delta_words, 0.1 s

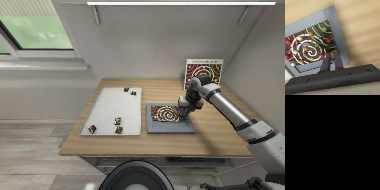R 249 460 345, -1 100 0, 99 1 -12, 13. Base. Head -8 42. Camera 534, 0 67 74, 100 0 0

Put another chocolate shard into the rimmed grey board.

R left 1 down 15 near 1 close 5 B500500500
